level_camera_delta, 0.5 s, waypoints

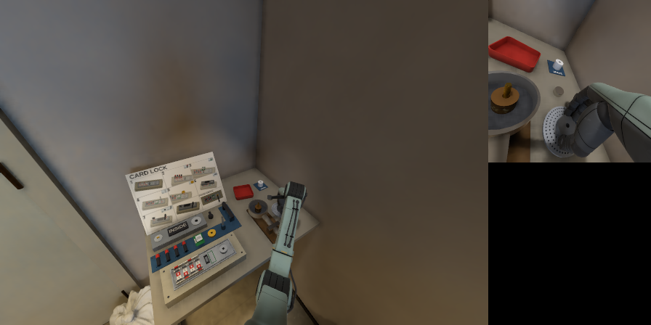R 204 684 613, 0 100 0, 13 0 99, 39, tips 19 27 148, 31 84 150, 8 84 150, -13 52 67. Base. Camera 1591, 0 54 84, 100 0 0

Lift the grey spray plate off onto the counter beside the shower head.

R500503500500500500481t502509499i499493499m501495499r500500500 B500500500
